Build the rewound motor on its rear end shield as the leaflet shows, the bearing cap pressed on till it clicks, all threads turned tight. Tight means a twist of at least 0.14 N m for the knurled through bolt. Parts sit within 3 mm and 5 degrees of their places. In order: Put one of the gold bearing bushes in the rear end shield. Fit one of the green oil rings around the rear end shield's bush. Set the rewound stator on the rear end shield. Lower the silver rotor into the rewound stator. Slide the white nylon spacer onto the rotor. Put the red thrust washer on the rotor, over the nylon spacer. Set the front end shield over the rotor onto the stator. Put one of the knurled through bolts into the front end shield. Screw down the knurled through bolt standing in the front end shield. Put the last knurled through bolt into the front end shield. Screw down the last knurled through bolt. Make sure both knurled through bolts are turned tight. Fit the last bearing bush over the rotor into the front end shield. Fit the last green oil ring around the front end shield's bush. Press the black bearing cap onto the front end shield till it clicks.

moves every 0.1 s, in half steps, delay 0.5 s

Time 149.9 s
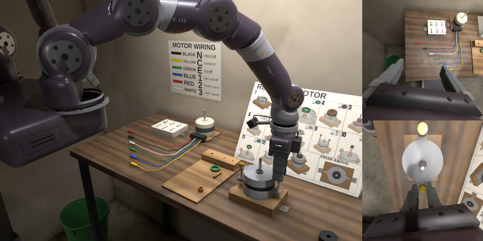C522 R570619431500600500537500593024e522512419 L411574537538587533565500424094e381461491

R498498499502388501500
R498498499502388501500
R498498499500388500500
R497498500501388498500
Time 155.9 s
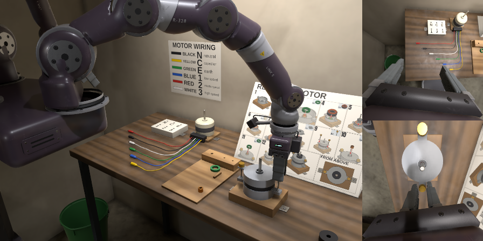C522 R570619431500600500526500596024e522512419 L411574537538587533565500424094e381461491

R496498499501386498500
R497496500500386500500
R500496500500388500500
R498498499500388500500
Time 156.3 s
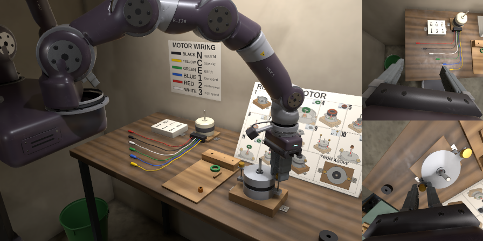C522 R570619431500600500447500584024e522512419 L411574537538587533565500424094e381461491

R497498500500388500500
R497498500502388501500
R498496499502388501500
R497498497501388498500
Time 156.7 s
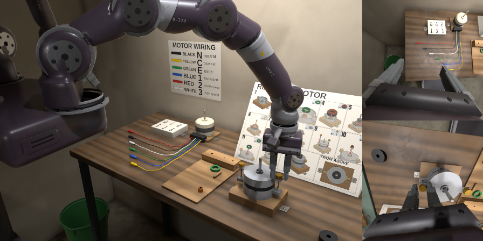C522 R570619431500600500404500526024e522512419 L411574537538587533565500424094e381461491

R496498499501388498500
R497498500500388500500
R500496500500404500487
R498498499500480500500
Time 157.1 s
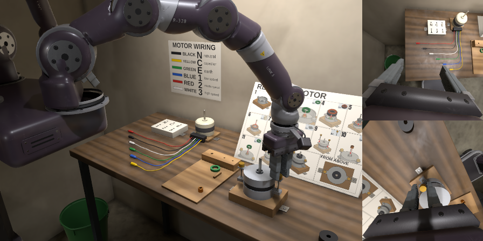C522 R570619431500600500422500438024e522512419 L411574537538587533565500424094e381461491

R497498500500564500500
R497498500500604500500
R497498500500612500500
R497498500498614499500
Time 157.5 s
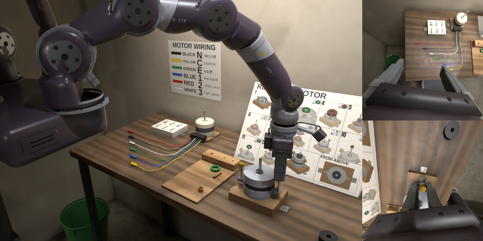C522 R570619431500600500489500401023e522512420 L411574537538587533565500424094e381461491

R497498500498612499500
R497498500500612500500
R499498502500612500500
R499498502500612500500
